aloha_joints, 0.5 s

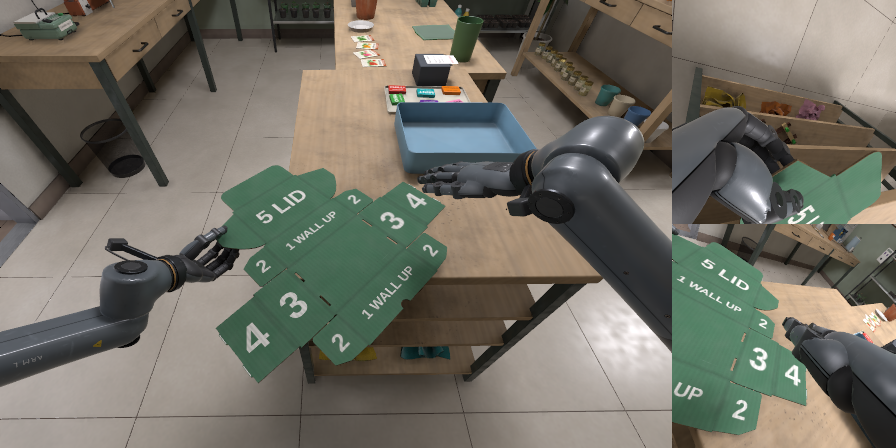R joints 11 56 -7 134 58 -80 16, 502 -223 910, 1 1 -100, 87 50 1, 28, tips 58 103 74, 33 143 97, 6 153 101, -22 144 97. L joints 13 81 -57 114 -19 -13 -98, 555 248 786, 86 -51 1, -5 -8 100, 22, tips 17 -28 123, 25 -67 124, 6 -66 124, -14 -66 121. Torso joints 564. Base. Head 0 49. Camera 128 0 1316, 66 0 -75, 0 -100 0
[0.230, 1.418, -0.994, 1.988, -0.337, -0.231, -1.710, 0.23, 0.017, -0.028, 0.123, 0.025, -0.067, 0.124, 0.006, -0.066, 0.124, -0.014, -0.066, 0.121, 0.193, 0.974, -0.117, 2.342, 1.004, -1.398, 0.276, 0.29, 0.058, 0.103, 0.074, 0.033, 0.143, 0.097, 0.006, 0.153, 0.101, -0.022, 0.144, 0.097, 0.564, 0.000, 0.000, 0.000, 0.000, 0.850]

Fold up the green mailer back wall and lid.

[-0.041, 1.469, -0.769, 2.032, -0.469, -0.166, -1.630, 0.34, 0.017, -0.022, 0.123, 0.025, -0.072, 0.124, 0.006, -0.072, 0.124, -0.014, -0.072, 0.121, 0.193, 0.973, -0.117, 2.341, 1.004, -1.398, 0.276, 0.29, 0.058, 0.104, 0.074, 0.034, 0.143, 0.096, 0.006, 0.153, 0.101, -0.022, 0.144, 0.097, 0.564, 0.000, 0.000, 0.000, 0.001, 0.850]
